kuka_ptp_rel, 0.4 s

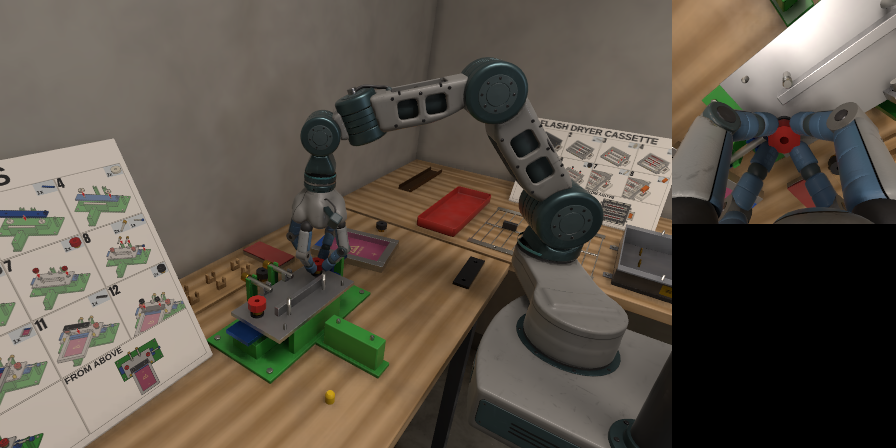R joints 61 -93 32 83 -1 65 24, 515 90 103, 0 0 -100, 99 14 0, 23, tips 0 -21 156, 21 0 157, 0 21 156, -21 0 156. Torso joints 586. Base. Camera 78 683 551, 50 -75 -44, -82 -57 5

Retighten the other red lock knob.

PTP_REL {A1 -0.04, A2 0.06, A3 -0.08, A4 0.14, A5 -0.03, A6 -0.11, A7 3.48}
GRIP(8.6)
SET_index({index_x -1.1, index_y 0.0, index_z 0.0})
SET_middle({middle_x -1.0, middle_y 0.0, middle_z 0.0})
